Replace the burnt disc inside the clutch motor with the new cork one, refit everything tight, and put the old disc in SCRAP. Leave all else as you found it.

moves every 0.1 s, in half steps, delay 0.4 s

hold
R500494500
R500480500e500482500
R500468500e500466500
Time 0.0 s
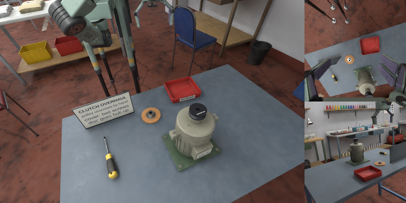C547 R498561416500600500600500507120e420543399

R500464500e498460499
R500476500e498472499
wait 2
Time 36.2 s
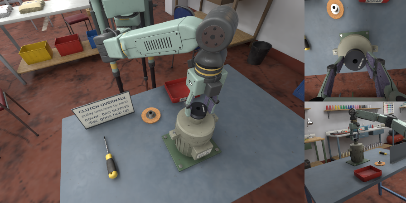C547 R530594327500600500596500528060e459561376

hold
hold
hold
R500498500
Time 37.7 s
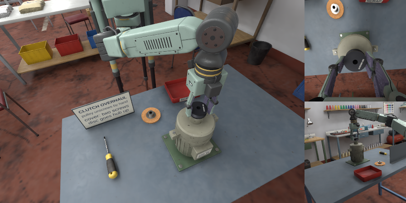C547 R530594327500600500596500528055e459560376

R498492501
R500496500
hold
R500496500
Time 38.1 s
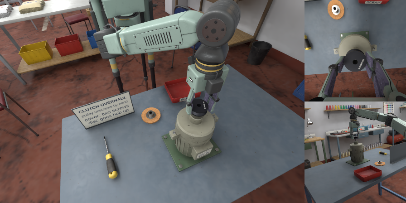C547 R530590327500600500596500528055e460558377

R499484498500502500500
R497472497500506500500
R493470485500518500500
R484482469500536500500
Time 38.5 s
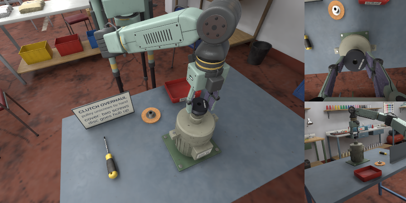C547 R530589327500600500596500528055e460558377

R468506452500562500500
R453526440500584500500
R439546439500602500500
R430560447498610501500
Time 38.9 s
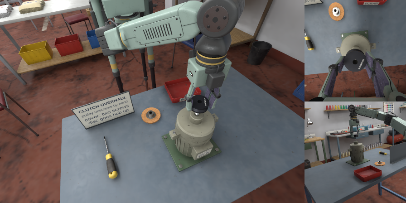C547 R529585326500600500597500522055e462555378

R420574460498612501500
R417582473500612500500
R412590485499612498500
R413594492500610500500
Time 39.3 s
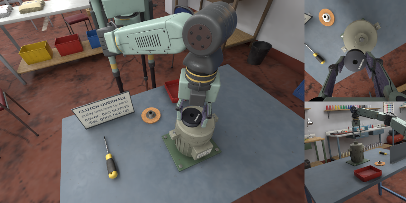C547 R520590315500600501594500467055e462557377

R416602499500600500500
R427608503500588500500
R443618503500568500500
R459618503500550500500
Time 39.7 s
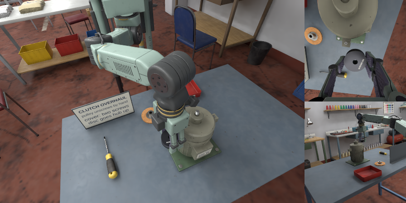C547 R503607308500600500542500409055e447564376

R476606502500530500500
R488586502500514500500
R497558500
R500536500
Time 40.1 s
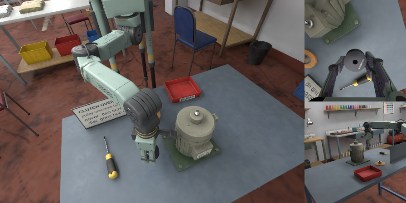C547 R488630308500600500480500402055e431574379

R500516500
hold
hold
R500500500500500500512
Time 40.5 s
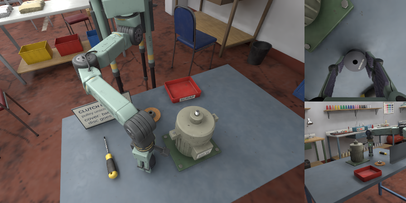C547 R485649309500600500466500406055e428583379

R500498500
hold
hold
hold
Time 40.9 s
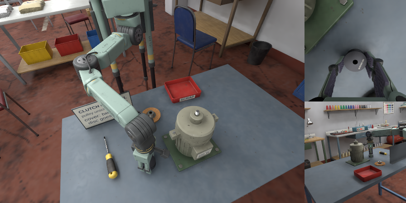C547 R485652309500600500466500406055e428584379

hold
hold
R500486500
R500470500
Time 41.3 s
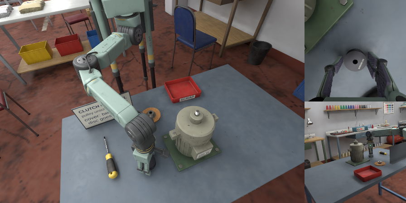C547 R485651309500600500466500406067e428584379

R494452499500504500500
R482446497500510500496
R450450493500526500500
R417464488500544500493
R388478481500560500500
R380488480500566500495
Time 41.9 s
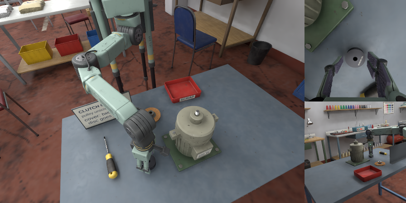C547 R484646309500600500465500406067e428582379

R384492482500564500500
R396494485500558500500
R426494489500542500500
R452496493500526500500
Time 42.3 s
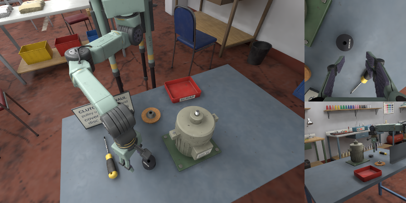C547 R469638306500600500440500420059e421577383

R481498495500512500500
R493500498
hold
hold
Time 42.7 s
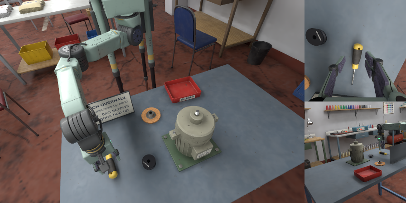C547 R448636303500600500413500450055e414576387

R503506503498502501497
R505514506498504501493
R509526511500506500500
R509538511500508500500
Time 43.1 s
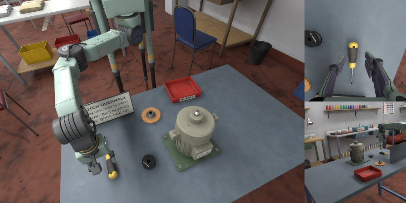C547 R445636303500600500411500455055e413576387

R506550508
R503558503
R500548500
R500530500
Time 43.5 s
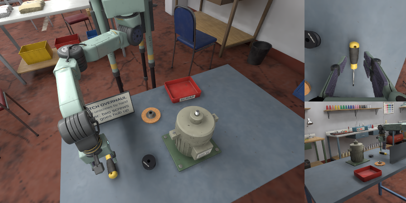C547 R446640304500600500409500458048e412577388

R500514500
hold
hold
R500500500500500500482
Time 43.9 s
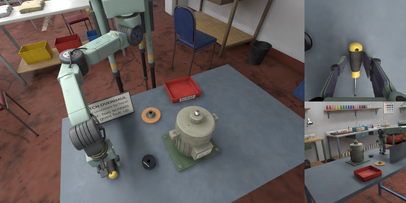C547 R447650305500600500409499460048e411582388

hold
hold
hold
hold
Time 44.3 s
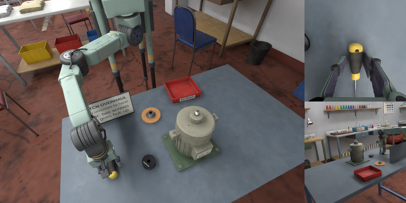C547 R447651305500600499409499460048e411583388

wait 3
R500486500
R500472500500502500500
R504452499500514500500
R509442498500530500500
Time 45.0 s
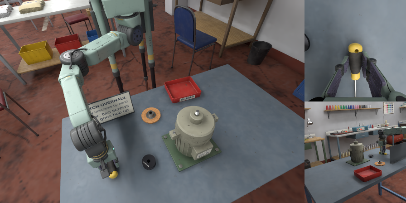C547 R447651305500600500409499460032e411583388

R519442495500552500500
R526452494502574499500e521482488
R532462492502586499500
R531466490500592500500
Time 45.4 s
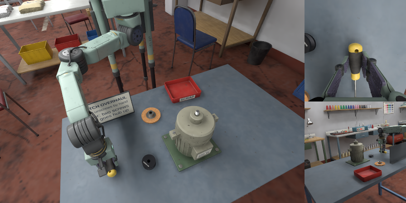C547 R447645305500600499406499466032e412581388

R532466492500594500500
R532466492500594500500
R535468492500592500500
R536468493500588500500
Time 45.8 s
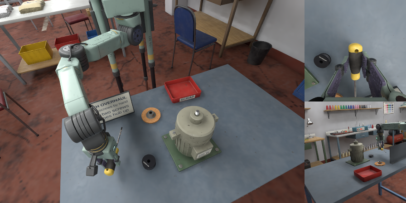C547 R453635303500600500402500518032e415576386

R543472501500574500500
R546480509500556500500
R551490515500530500500
R545498517500510500500
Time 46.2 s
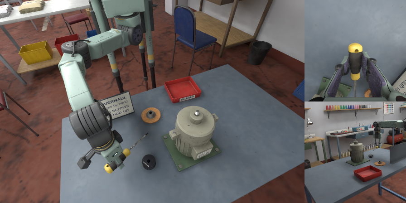C547 R460628301500600500434500575032e421572384

R540500516502502499500
R529500513
R516500507
hold
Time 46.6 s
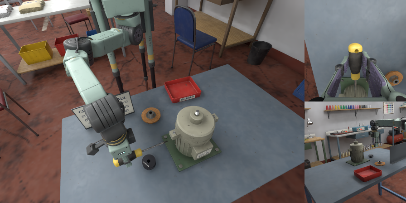C547 R469625303499600499462500593032e425568382

R500498500
hold
R500496500
R500478500
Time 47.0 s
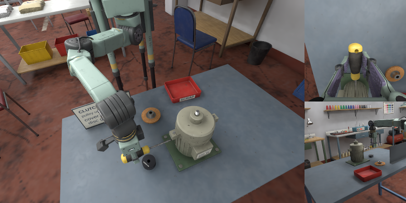C547 R474625305500600500463500593032e426568382

R502456499
R507434502
R512422505
R523416509
R536416515
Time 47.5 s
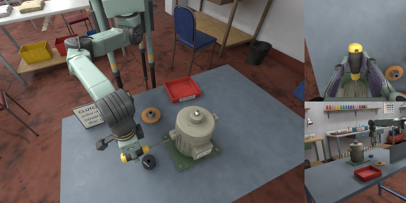C547 R474622305500600500463500593032e427567382

R551418520
R559424524
R570434528
R574446530
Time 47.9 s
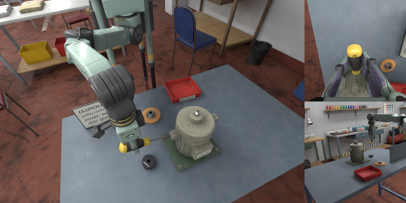C547 R478606307500600500463500593032e430560383

R574462530
R567474527
R555486522
R544492518
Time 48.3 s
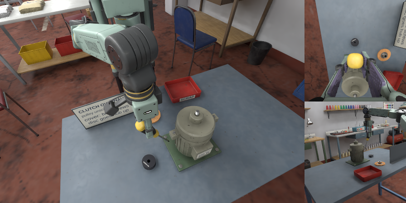C547 R491591312500600500463500593031e438552383

R527496511
R516498507
R507500502
hold
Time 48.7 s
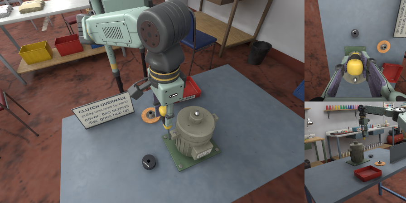C547 R504586317500600500463500593031e446549382

hold
R500500500500500500490
R500500500500500500490
R500500500500500500490
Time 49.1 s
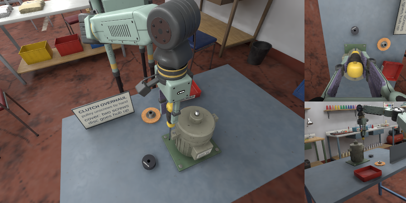C547 R507586318500600500463500593031e448548382

hold
R498496501
R497486500
R496470498
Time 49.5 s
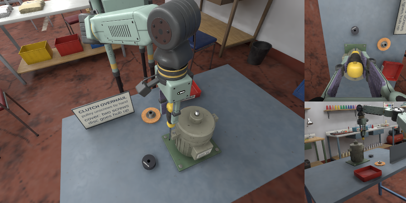C547 R507586318500600500463500593031e448548382

R497446500
R500430500
R501438502
R500458500
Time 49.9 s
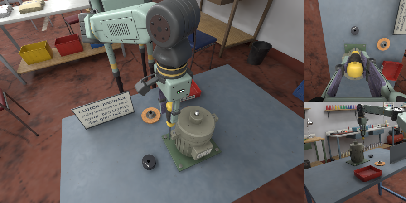C547 R507584318500600500463500593031e448548382

R499482498
hold
hold
hold
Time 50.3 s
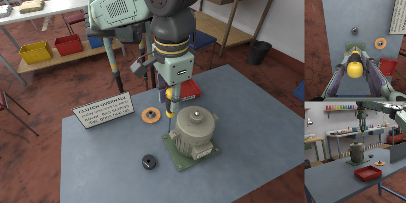C547 R507572318500600500463500593031e453543384

R510502502500502500500
R519506507
R523508509
R522508508500502500500
hold
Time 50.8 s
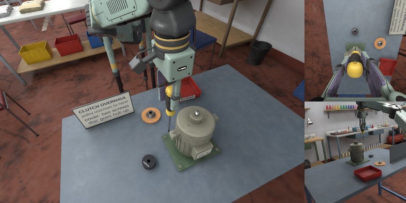C547 R507570318500600500463500593031e455542384

hold
R500500500
hold
hold
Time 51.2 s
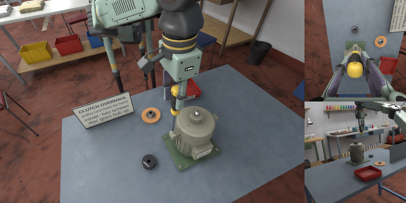C547 R511572320500600500464500593031e456543384

R501508502
R501514502
R500518500
R499514498
hold
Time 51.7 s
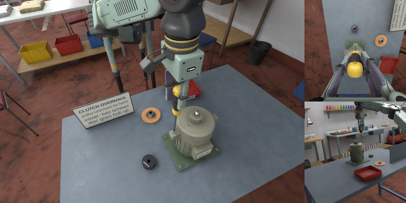C547 R511572320500600500464500593031e456543384

hold
R500506500500466500500
R501506502500432500500
R500506500500404500500
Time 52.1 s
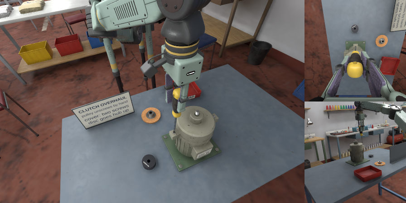C547 R511575320500600500464500593031e455544384

R500506500502390499500
R498506501500384500500
R498506501500384500500
R497506500500382500500
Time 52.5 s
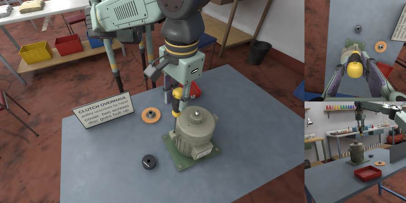C547 R511575320500600499438500578031e454544383

R499506498500382500500
R499506498500384500500
R499506498500382500500
R497506497500382500500
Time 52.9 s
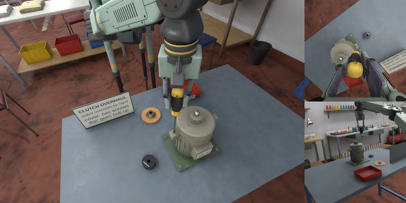C547 R511575321500600500400500507031e454546382

R497506497500384500500
R497506497500384500500
R499506496500382500500
R499506496500382500500
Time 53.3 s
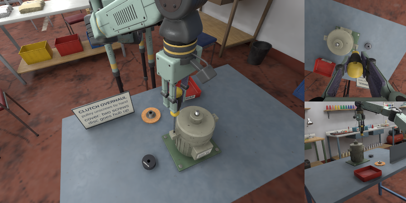C547 R511575321500600500428500431031e454549381

R499506496500380500500
R501506494499384498500
R502506496499384498500
R502506496500384500500
